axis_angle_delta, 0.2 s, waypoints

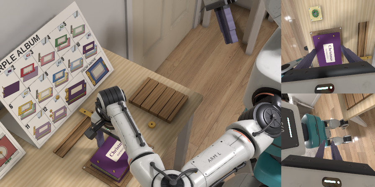R 298 -113 1002, -63 32 -71, 63 -32 -71, 24. L 391 412 871, -1 1 -100, 100 5 -1, 109. Base. Camera -36 867 1915, 37 -51 -77, -80 -59 0

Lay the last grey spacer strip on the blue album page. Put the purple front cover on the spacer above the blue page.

right position: 0.0 0.1 0.0; rotation: -0.04 0.23 -0.97 0.4; gripper: 4.2
left position: 0.1 -0.1 -0.7; rotation: -0.72 -0.69 -0.11 0.6; gripper: 11.9
base: -0.1 0.0 0.0
